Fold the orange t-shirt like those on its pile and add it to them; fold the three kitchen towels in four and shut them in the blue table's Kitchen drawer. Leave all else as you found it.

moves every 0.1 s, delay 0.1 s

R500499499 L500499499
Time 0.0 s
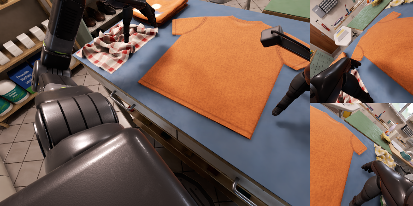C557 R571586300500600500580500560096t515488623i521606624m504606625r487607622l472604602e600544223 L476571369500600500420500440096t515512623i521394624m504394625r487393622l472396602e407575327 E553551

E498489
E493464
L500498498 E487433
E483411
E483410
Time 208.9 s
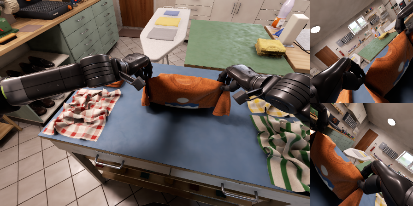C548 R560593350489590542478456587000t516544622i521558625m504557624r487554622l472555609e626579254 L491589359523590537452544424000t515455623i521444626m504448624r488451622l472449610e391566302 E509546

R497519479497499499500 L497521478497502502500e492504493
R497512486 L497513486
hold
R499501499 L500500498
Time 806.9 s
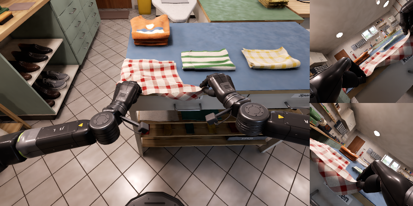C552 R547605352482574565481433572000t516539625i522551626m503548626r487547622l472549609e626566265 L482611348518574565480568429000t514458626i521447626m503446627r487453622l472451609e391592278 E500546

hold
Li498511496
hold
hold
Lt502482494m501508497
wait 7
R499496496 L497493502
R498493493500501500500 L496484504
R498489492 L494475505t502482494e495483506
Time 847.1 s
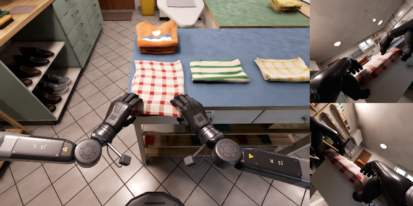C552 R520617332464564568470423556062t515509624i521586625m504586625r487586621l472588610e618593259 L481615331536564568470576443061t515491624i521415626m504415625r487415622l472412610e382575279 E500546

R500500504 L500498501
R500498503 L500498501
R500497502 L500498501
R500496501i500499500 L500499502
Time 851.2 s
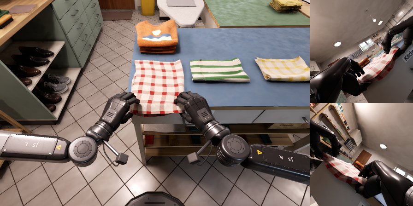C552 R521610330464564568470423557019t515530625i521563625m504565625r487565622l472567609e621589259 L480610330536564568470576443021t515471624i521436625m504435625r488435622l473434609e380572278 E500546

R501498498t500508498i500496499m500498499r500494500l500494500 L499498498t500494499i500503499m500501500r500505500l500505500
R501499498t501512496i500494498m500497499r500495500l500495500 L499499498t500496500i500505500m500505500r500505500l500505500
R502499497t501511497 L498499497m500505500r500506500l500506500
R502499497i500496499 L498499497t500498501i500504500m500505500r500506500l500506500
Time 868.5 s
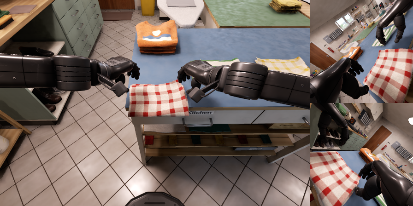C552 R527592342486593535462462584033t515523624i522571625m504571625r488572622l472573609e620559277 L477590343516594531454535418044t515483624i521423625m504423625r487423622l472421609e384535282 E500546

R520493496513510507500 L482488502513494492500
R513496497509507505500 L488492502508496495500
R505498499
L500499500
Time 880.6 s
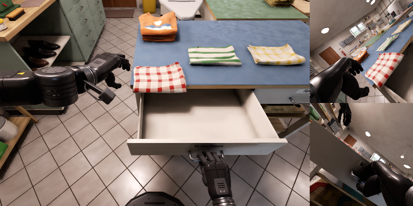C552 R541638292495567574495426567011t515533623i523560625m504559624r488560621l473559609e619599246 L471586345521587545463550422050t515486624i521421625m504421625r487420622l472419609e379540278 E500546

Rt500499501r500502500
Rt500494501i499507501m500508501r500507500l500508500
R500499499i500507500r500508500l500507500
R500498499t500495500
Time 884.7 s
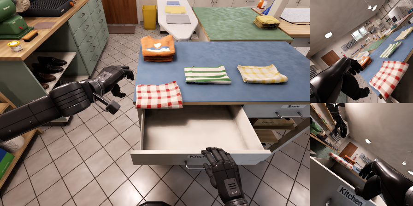C548 R543627299484561578488421560035t515522624i521572626m504572626r487572621l472574609e626593227 L473594353526582551463557426054t515488624i521419625m504418625r487418622l473416609e381582278 E500546

R504495522503491500500t500497500i500503500m500503500r500503500l500503500 L507516498505503498500
R503495527502491500500i500502500m500502500r500502500l500502500 L508517498505503497500t500502500i500498500m500498500r500498500l500498500
R499495533500490500500t500496500i500504500m500504500r500504500l500504500 L509519499505503497500t500502500
R497495536500490500500t500498500i500502500m500501500r500502500l500502500 L510520499505502497500t500502500i500498500m500498500r500498500l500498500
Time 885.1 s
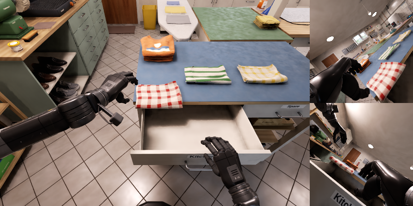C548 R544626310474558577481419555040t515519624i521575626m504575626r487575621l473577609e629588232 L477600352530578555462563432058t515490624i521417625m504417625r487416622l472413609e382589275 E500546

R494496538500490500500t500495500i500505500m500505500r500505500l500505500 L510521499505502497500t500502500i500498500r500498500
R492497537500490500500t500498500i500501500m500501500r500501500l500501500 L510521499505502497500t500502500i500498500m500498500r500498500l500499500
R490498535499490500500t500495500i500505500m500505500r500505500l500504500 L509519500505502497500i500498500r500498500l500499500
R488498532499491500500t500498500i500501500m500501500r500501500l500501500 L509518500504502497500t500502500i500498500m500498500l500499500
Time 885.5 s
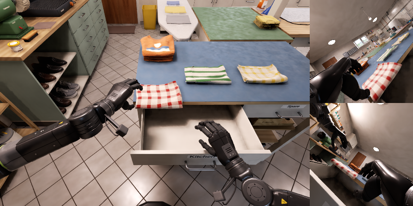C548 R541625324464559572473419552048t515515624i521578626m504578626r487579621l473581609e628590238 L481608352535573559463569437062t515492624i521414625m504415625r487414622l472412609e386598271 E500546

R486498531499492499500t500495500i500505500m500505500r500505500l500505500 L508518500503502498500r500498500l500499500
R484499531499493499500t500498500i500501500m500502500r500501500l500502500e490512522 L507518500503502498500t500502500i500498500m500498500l500499500e508515492
R483499530498493499500t500495500i500505500m500505500r500505500l501502501 L507518500503502498500t500502500r500498500l500499500
R482500529498492499500t500498500i500502500m500502500r500502500l500501500 L507518500504502498500m500498500l500499500
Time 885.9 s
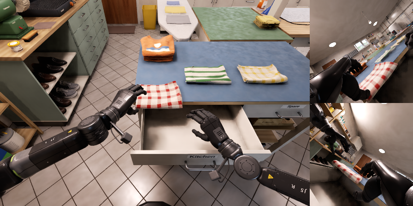C548 R535625336457560567467420551056t515511624i521582626m504583626r487583621l473585609e624595247 L484615352538569561464572441066t515494624i521412625m504413625r487412622l472410609e389604268 E500546

R482500528498492499500t500495500i500505500m500505500r500505500l500504500 L507517501504502498500t500502500i500499500r500498500l500499499
R484500528499493499500t500498500i500502500m500502500r500502500 L507517502503502498500i500499500
R486500527499495499500t500496500i500503500m500503500r500504500l500501500 L507516504502503498500
R487502525499498499500i500503500m500502500l500502500 L507515507501503499500l500497499
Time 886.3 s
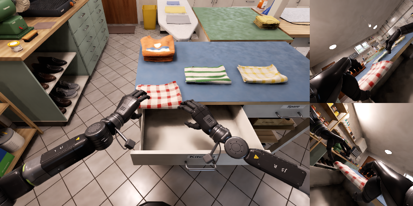C548 R528626346452562561461422549064t515508625i521586626m504586626r487587621l473589609e618600255 L487622353542565563464576446069t515495624i521411625m504411625r487410622l473412610e394612264 E500546

R488504524 L508514509501504499500
R488507523t500498500m500502500r500502500 L508513511501504499500
R490508523499501499500l500502500 L508514513501504499500
R491508521e486506517 L508512513501503500500
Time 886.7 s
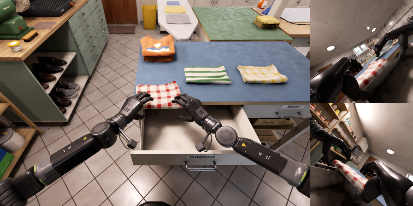C548 R523628356452564561461423550069t515505625i521589626m504589626r487590622l473591609e612604262 L491628357546564561462577449069t515495624i521411625m504411625r487410622l473410609e399615265 E500546

R494505514e491503512 L505508509500502500500
Re496503504 L502502503500501500500
hold
hold
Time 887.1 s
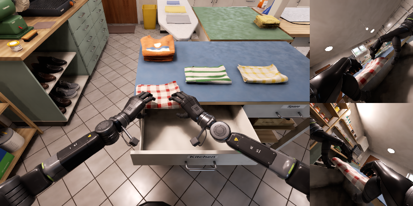C548 R522630359453564560461423551069t515505625i521589626m504589626r487590622l473590609e610604265 L492630359547564560461577449069t515495624i521411625m504411625r487410622l473410609e401616266 E500546

hold
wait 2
L499499501
hold
hold
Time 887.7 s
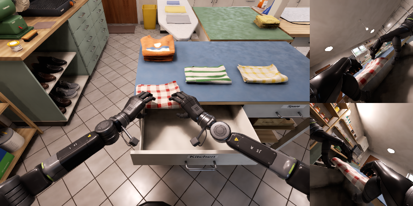C548 R522629359453564561461423550069t515505625i521589626m504589626r487590622l473590609e610604265 L492629360547564561461577449069t515495624i521411625m504411625r487410622l473410609e401616266 E500546

hold
R500499508i500501500 L500500508
R500499517r500499500l499501500 L501500516r500501500
R500499522i500500499 L501500521
R500499521i500499500 L501499520
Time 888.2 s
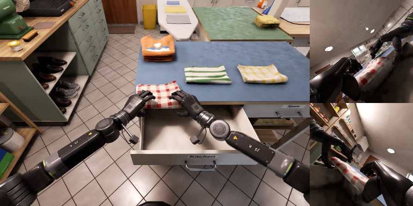C548 R522629363453564561460423550070t515505625i521589626m504589626r487590622l473590609e606607266 L492630364547564560461577449069t515495624i521411625m504411625r487410622l473410609e404615270 E500546

R499499517e470529493 L500499517
R500499513e465533488 L500498514t500499500i500501500l500499500
R502502508t500501500m500499500 L499499509
R502499506t500502500i500498500m500497500r500497500l500497501 L498498505t500496500i500503500m500503500r500502500l500502500
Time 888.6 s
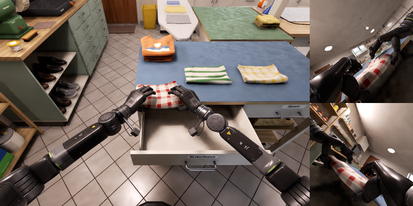C548 R522630370453564560460423551069t515505625i521588626m504589626r487589622l472591609e595617263 L493630370547564560460577449069t515495624i521412625m504411625r487411622l473410609e406614273 E500546

R501499502t500504500i500496500m500496500r500496500l500496501 L498499502t500495500i500502500m500501500r500506500l500506500
R501498500t501504500i500498500m500499499r500495500l500495500 L498499500t501491500i500504500m500503500r500506500
R502497498t501516499i500493500m500496499r500495500l500496500 L498498498t500495500i500504500m500504500r500503500l499503500
R502497497t500503500i500497500m500495500r500496500l500499499 L498497497t500495500i500505500m500505500r500505500l500504500
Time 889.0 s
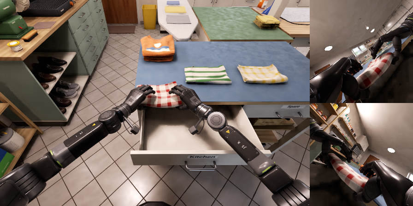C548 R523630371453564560461423551062t515508625i521585626m504586625r487585622l472585610e595617264 L492630371547564560461577449059t515489624i521415625m504414625r487416622l473415609e406614273 E500546

R502497496t500504500i500496500r500495500l500496500 L498497496t500496500i500505500m500505500r500505500l500505500
R502497496t499503500i500495500m500495500r500495500l500495500 L498497497i500505500m500505500r500505500l500506500
R502497497t500504500m500495500r500495500l500495500 L498497497t500496500i500505500m500505500r500505500l500504500
R502497498t500504500i500495500m500495500r500495500l500495500 L498497497t500497500i500505500m500505500r500505500l500506500
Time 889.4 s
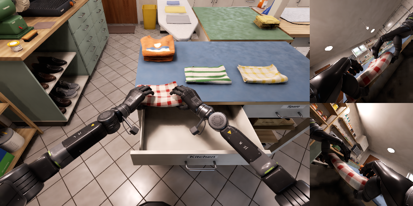C548 R524629370453564561461423551048t515516624i521579626m504580625r487579622l472581609e597617263 L491629370547564560461577449049t516485624i521421625m504420625r487422622l473421609e405613273 E500546

R501497498t500503500i500494500m500495500r500495500l500495500 L498497497t499496500i500505500m500504500r500505500
R501497498t500504500i500494500m500495500r500495500l500495500 Li500505500m500504500r500506500l500506500
R501497497t500504500i500494500m500495500r500495500l500495500 L498498498t500496500i500505500m500504500r500506500
Rt500504500i500495500m500495500r500496500l500496500 Lt500496500i500505500m500504500
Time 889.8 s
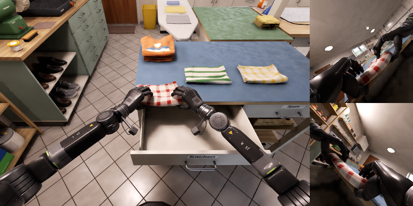C548 R524628369453564561460423550037t515520624i521572626m504573625r487572622l473575609e598616263 L491629370547564560461577449039t515481624i521427625m504426625r487428622l473428609e404613273 E500546

Rt500504500m500496500l500497500 L499498498t500496500m500504500
R500499499t500510498i500494498m500497499r500494500l500494500 Lt500496500m500504500
Rt501521495i500488497m500495499r500493500l500493500 Lt500498500i500502500m500500501r500503500l500504500
Rt502521494i500488497m500494498 Lt500493499i500505499m500501500r500504500l500505500
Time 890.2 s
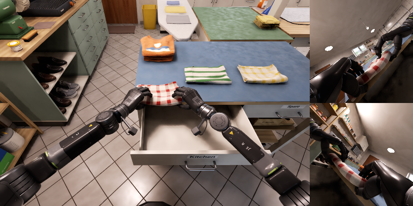C548 R524628369453564561461423550024t515528624i521565625m504568625r487567622l473569609e598616263 L490628369547564560461577449030t515476624i521432625m504431625r487432622l473429609e403613272 E500546

Rt501510497i500493499m500496499r500496500l500496500 Lt501488497i500508498m500503499r500505500l500505500
Rt500499500i500498500m500498500r500496500l500496500
Rt499495502i500500501 Lt500495499i500503500r500503500l500502500
R500498499t499494503i500501501m500500501r500497500l500497500 Lt499501501i500500501l500502500
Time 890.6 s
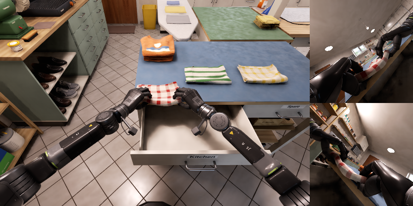C548 R525628369453564561461423550007t516539621i521558624m504564624r487561622l473563609e598616263 L490628369547564560461577449017t516467622i521438624m504433624r487437622l472435609e403613272 E500546

Rt499495502r500498500 Lt499503502i500499501m500500501
Rt500496502r500498500l500498500 Lt499502501i500501500r500502500l500502500
R500499499m500499501r500498500l500498500 Lm500501500r500502500l500502500
Rt500497501 Lm500502500r500503500l500503500
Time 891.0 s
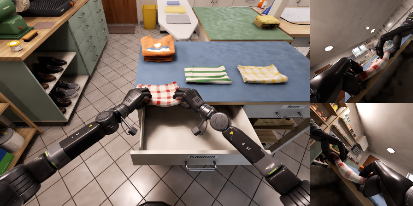C548 R525628369453564561461423550013t515533624i521559625m504564625r487558622l473560609e598615263 L490628369547564560461577449019t515470624i521438625m504433625r487439622l472437609e403613273 E500546

Rr500498500l500498500 Lt500501500
Rm500499500
hold
Ri500500501
R501500498t500504499i500498500m500499499 L498499498t500496500i500502500m500501500
R504500495t501510498i500494499m500497499 L496500496t501492498i500504499m500502499
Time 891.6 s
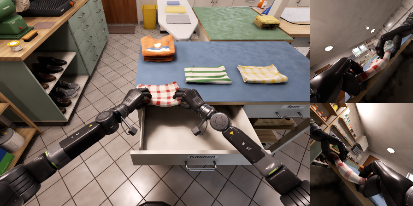C548 R525628369453564561461423551013t515532624i521559625m504562625r487556622l473558609e599616262 L490628369547564560461577449019t515471624i521439625m504435625r487441622l472439609e403613272 E500546

R505500494t501516495i500491497m500495498r500499500l500499500 L495500495t501491498i500505499
Lt500492498i500505499m500503500r500501500l500501500
Rt501511496i499493497m500496499r500498500l500498500 L498499498m500502500
Lt500493498i499506498m500502500r500502500
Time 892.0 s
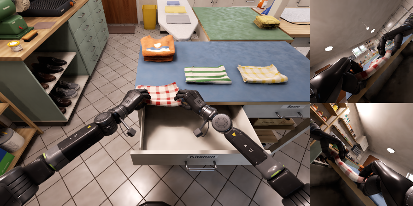C548 R526628368453564561461423550002t516540622i521557625m504558624r487555622l473557609e599616261 L489629368547564561461577450011t516465623i521439625m504438625r487442622l472440609e402613271 E500546

Lt500491497i499508498m500503499l500502500
Ri500491498r500499500 Lt500489496i499509497
Rl500499500 Lt501489496i500510497m500503499r500501500
Ri500491497r500499500 Lr500502500
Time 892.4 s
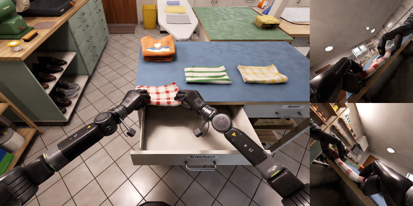C548 R526628368453564561461423550002t516540622i521556625m504557624r487553622l473555609e599616261 L489629368547564561461577450006t516462622i521440625m504441624r487443622l472442609e402613271 E500546

Rt500511496i499491496m500497499r500499500l500498500
Lt500490497l500501500
Ri499491497r500499500
Li499510497m500502500
L499499499t500489496r500502499l500501500
R501496499499500499500i500490497m500497499e503498501 L499496499i499511497
R501492500t501511496e505495503 L499492500499500501500m500503499
R500488500498500498500r500499500e502497502 L499488500498500502500l500501500
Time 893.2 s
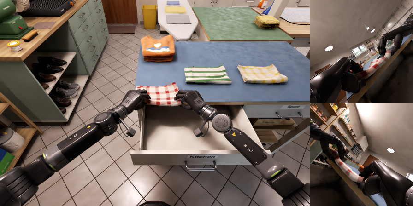C548 R526628367453565560460424551001t516540622i521556625m504557624r487552622l473554609e600615261 L489628368547564560461577449006t517462623i521441626m504441624r487445622l472444609e401612272 E500546

R500486500498500498500m500497499e496502500 L499485500497500502500t500488496i499511496r501502500
R499483500496499497500t500512496i499490496m500497499 L499483500496500503500
R500482501495500496500l500499500 L499482501495500504500
R501480502494500495500m500497499e482510504 L499481502494500505500e484456528
